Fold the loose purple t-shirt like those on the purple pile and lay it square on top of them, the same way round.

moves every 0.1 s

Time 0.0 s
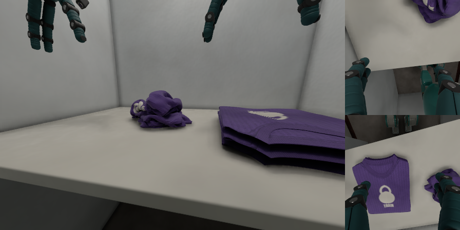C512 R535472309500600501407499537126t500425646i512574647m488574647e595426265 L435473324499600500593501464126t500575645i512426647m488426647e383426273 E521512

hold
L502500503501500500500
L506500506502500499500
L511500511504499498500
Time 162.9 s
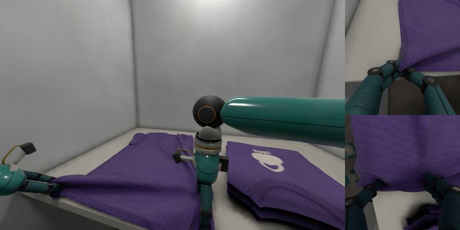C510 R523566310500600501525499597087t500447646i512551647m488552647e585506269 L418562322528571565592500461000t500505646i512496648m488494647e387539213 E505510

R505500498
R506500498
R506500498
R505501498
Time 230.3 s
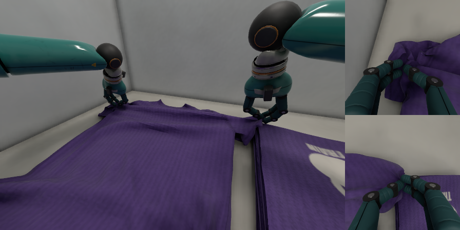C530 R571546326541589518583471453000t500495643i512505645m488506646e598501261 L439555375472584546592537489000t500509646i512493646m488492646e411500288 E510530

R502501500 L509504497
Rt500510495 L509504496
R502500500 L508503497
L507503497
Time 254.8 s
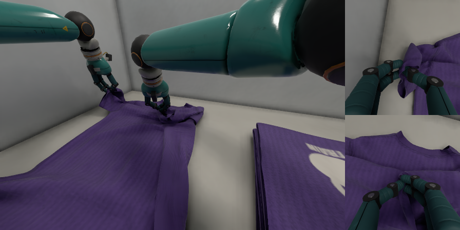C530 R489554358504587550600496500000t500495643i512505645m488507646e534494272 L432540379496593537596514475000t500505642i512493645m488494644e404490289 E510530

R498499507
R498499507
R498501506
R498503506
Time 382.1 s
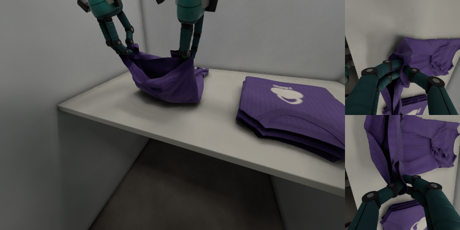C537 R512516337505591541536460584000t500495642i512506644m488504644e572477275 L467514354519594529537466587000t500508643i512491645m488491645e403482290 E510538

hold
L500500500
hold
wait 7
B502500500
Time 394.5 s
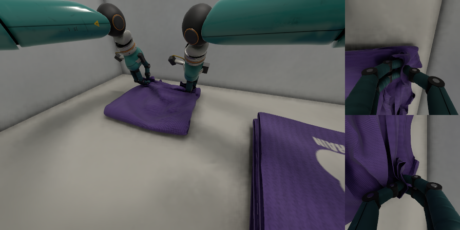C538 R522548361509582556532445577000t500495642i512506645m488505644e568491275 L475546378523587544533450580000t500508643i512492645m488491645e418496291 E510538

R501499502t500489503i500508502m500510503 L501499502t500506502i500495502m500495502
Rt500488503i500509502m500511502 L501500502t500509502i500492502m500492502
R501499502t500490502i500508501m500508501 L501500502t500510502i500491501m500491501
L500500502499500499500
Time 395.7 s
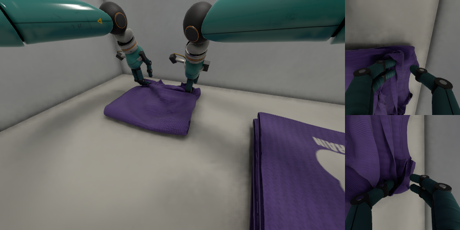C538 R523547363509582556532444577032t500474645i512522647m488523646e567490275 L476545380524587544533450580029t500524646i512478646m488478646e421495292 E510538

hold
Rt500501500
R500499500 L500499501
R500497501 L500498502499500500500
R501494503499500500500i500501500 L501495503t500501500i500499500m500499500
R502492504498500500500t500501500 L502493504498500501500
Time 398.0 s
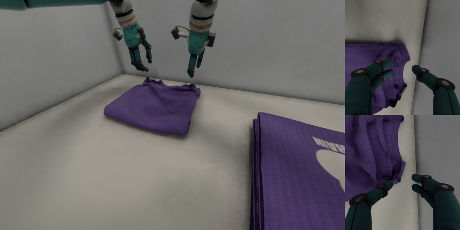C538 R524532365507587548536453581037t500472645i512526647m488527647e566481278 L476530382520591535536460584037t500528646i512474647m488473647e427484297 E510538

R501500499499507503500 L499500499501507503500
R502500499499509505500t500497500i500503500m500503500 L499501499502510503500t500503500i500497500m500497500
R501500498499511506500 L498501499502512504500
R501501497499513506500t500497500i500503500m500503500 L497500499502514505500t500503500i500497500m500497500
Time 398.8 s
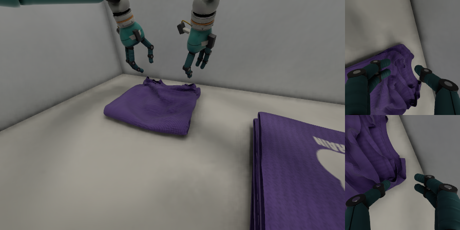C538 R525532363507590544568464563048t500467645i512532647m488532647e566482278 L474530382521592533570462561048t500533646i512468647m488468647e425483297 E510538

R501500498499513506500 L497500499503514504500
R500501497499513506500t500497500i500504500m500503500 L497502499502514505500t500503500i500496500m500497500
R501501497499513507500i500503500 L498501499502514505500i500497500m500497500
R501500498499513507500t500497500i500504500m500504500 L499500498503514505500t500503500i500496500m500496500
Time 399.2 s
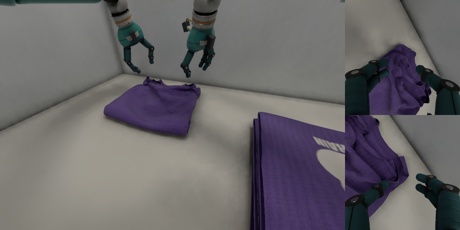C538 R526532362506591541583472549054t500464645i512535647m488535647e566483277 L473531381521592532583466543054t500536646i512465647m488465647e424482297 E510538

R501500498499513506500 L498500498503514505500
R501501498499513506500t500496500i500503500m500504500 L497501499502514505500t500504500i500497500m500497500
R501501498499513507500t500497500 L497501499502514505500
R501501498500513507500t500497500i500503500m500503500 L498501499503514505500t500503500i500497500m500497500
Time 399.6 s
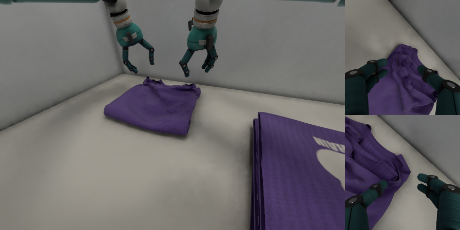C538 R526532361505592539593481531061t500460645i512538647m488539647e566485277 L472531380520593532593472523061t500540646i512462647m488462647e423482297 E510538

R501500497500513506500 L499501498503514504500
R501501497499513506500t500498500i500503500m500502500 L498502498502514504500t500502500i500497500m500497500
R500502497499513506500e501500499 L498503499502514505500
R501504498499513507500t500498500i500502500m500502500 L498503499503514505500t500502500i500498500m500498500
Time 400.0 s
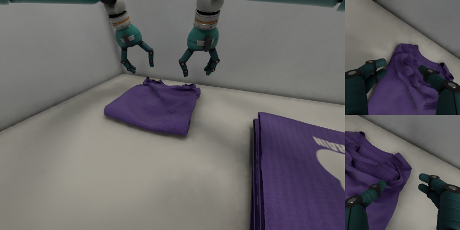C538 R526533360504593537599490512065t500458645i512541647m488540647e566486277 L471532380520593531598478502065t500542646i512459647m488459647e422482297 E510538

R501504498499513507500t500498500 L499504498503515505500
R501507497499513507500t500497500i500502500m500503500 L498506497502515505500t500502500i500498500m500498500
R500506497500513506500t500498500m500502500 L498506498502514505500
R501506497499513506500t500498500i500502500m500502500 L497506498502513505500t500502500i500498500m500498500
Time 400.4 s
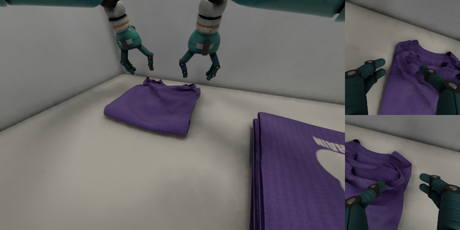C538 R527536358502593536600501492070t500456645i512543647m488543647e567489276 L470535379520593530597486480069t500543646i512458647m488458647e421482296 E510538

R501506498499512506500 L498507498502512504500m500498500
R501506498500510505500 L498506499502511504500t500502500i500498500
R500505498500507504500i500501500m500501500 L498504499502509503500
R500503499500505503500 L499502499501506502500i500499500
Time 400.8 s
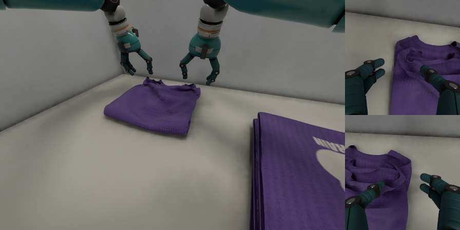C538 R527538357500594535597508479071t500455645i512544647m488543647e567491275 L470537378519593530593492465072t500545646i512456647m488456647e420483296 E510538

R500501500500503501500
hold
hold
R501501500500500501500t500501500i500499500m500499500 L500502501500501499500
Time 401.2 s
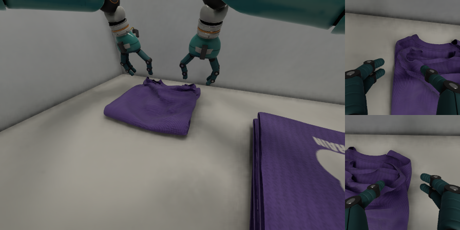C538 R527538357500594535597508477072t500455645i512544647m488544647e567492275 L470537378519594529593492464072t500545646i512456647m488456647e420483296 E510538

R502503500500500503500t500506500i500496500m500495500 L499503502499501498500t500494499i500505500m500505500
R504505501500499504500t500504500i500497500m500497500 L499505503497501496500t500497500i500503500m500503500
R505507501500499505500t500505500i500495500m500495500 L499506504497502495500t500492500i500509500m500509500
R504509501499500506500t500505500i500495500m500495500 L498509504496503495500t500495500i500505500m500505500
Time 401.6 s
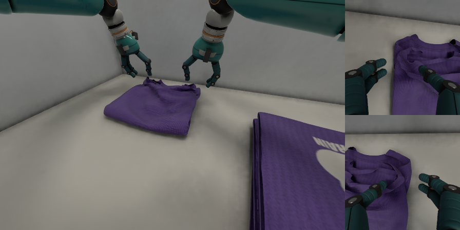C538 R528541358494593535596515478063t500460645i512540647m488540647e569494273 L469539379526593525591485461061t500540646i512461647m488462647e422483296 E510538

R503510500499500507500t500505500i500495500m500495500 L498510502496502495500t500495500i500505500m500505500
R502511500t500505500i500495500m500495500 L499510501498501496500m500502500
R501512500t500504500 L499512500t500489498i500509499m500509499
R500512500t500514497i500489498m500489498 L500513500t500497500i500503500m500503500
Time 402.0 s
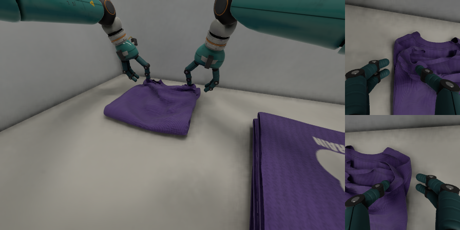C538 R529546358489593534596519478051t500466645i512535647m488534647e570497272 L469544380530593522590480461047t500532645i512468646m488468646e426485297 E510538

R500513500t500505499i500496499m500496499 L500513500t500490498i500508499m500508499
R500512500t500498500i500501500m500501500 L500512500t500503500i500498500m500498500
R500510500t500493502i500504501m500504501 L500510499
R499507500 L500508500t500505501
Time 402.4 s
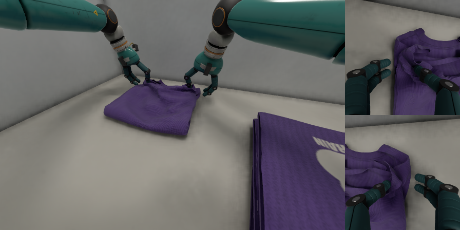C538 R529551358489593534596519478048t500467645i512533646m488532646e569499271 L469549380530593522590480461047t500532645i512468646m488468646e427487296 E510538

R500505500 L500506500
R500503500
hold
hold
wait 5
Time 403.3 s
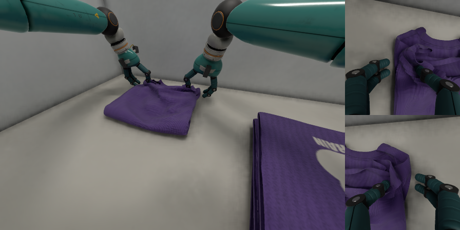C538 R529552358489593534596519478050t500466646i512533647m488533647e569499271 L469550380530593522590480461050t500534645i512467646m488467646e428488296 E510538

R500502500 L500501500
L500502500
R500503500 L500503500
R500503500 L500503500
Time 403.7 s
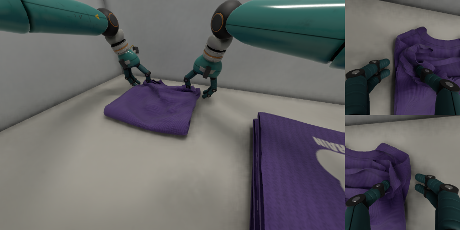C538 R529553358489593534596519478050t500466646i512533647m488533647e569499271 L469551380530593522590480461050t500534645i512467646m488467646e428488296 E510538

R500503500
R500502500 L500502500
R500502500 L500502500
R500503500 L500503500
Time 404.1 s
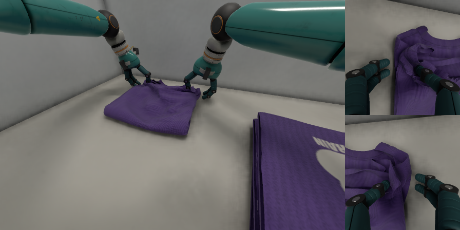C538 R529554358489593534596519478050t500466646i512533647m488533647e569500271 L469552380530593522590480461050t500534645i512467646m488467646e428488296 E510538

R500503500
R500502500 L500502500
R500502500 L500502500
R500503500 L500502500
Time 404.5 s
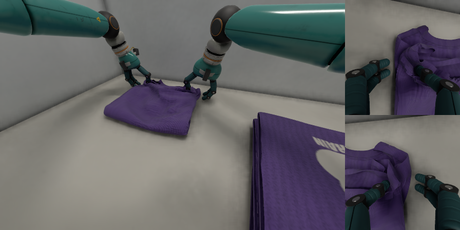C538 R529554358489593534596519478050t500466646i512533647m488533646e568500271 L469552380530593522590480461050t500534645i512467646m488468646e429489296 E510538

R500503500t500500499 L500503500m500499501
R500503500
R500503500500500501500
R499503500t500503500i500498500m500499501 Lt500498500i500501500m500501501
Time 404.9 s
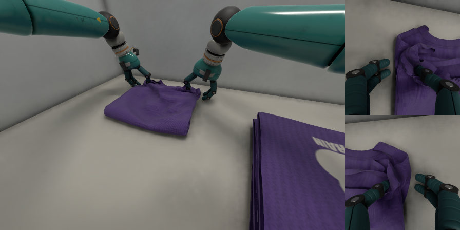C538 R529555358489593535596519478050t500466645i512533647m488532646e568500271 L469552380530593522590481461049t500534645i512467646m488468646e429489296 E510538

Rt500510499i500493499m500494500 Lt500491499i500506500m500506500
Rt500517496i500487497m500488498 L501502500t500484496i500512498m500511498
Rt500499501i500501500m500500501 Lt500501500i500501500m500500501
R499501501t500495502i500503501m500503502 Lt500505501i500498500m500498501
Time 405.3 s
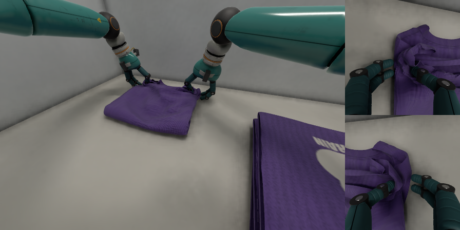C538 R529555358489593534596519478035t500474644i512527646m488525645e568500271 L469553380530593522590480461035t500526644i512473646m488475645e429489296 E510538

Rt500491502m500506502 L501500500i500496501m500494502
Rt500495501m500506502 Lm500494502
Rm500507501 Lm500494502
R500502501t500503500i500498500m500500501 L500502500t500498500i500501500m500500501
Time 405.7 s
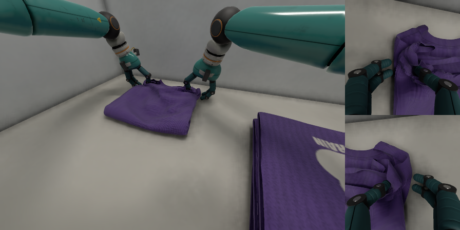C538 R529555358489593535595520478044t500467646i512530647m488527646e568500271 L469552380530593522590480461042t500531645i512470646m488473646e429489296 E510538

R500503501t500510498i500494499m500495500 Lt500492498i500505499m500505499
Rt500518495i500488497m500489498 L500503500t500484496i500512498m500511498
R499503500t500526491i500481495m500481495 L501503500t500475491i500519494m500519494
R498502500t500517494i500486496m500486496 Lt500477491i500519494m500519494
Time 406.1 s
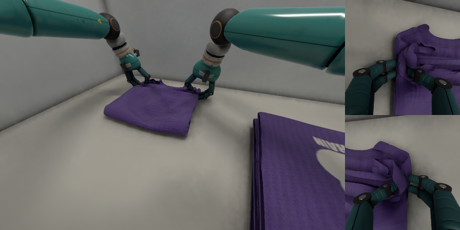C538 R528556358489593534595520478010t500488640i512516643m488514643e568501271 L469553380530593522590480461009t500512640i512484643m488486643e429489296 E510538

Rt500489504i500506502m500508502 L501500500t500486496i500513497m500513497
R499500501t500481507i500512504m500515504 L500500500t500498502i500504501m500504501
Rt500480506i500513504m500515504 L500502500t500504504i500498503m500500502
R500502500t500487503i500505501m500508502 Lt500508504i500495503m500497502
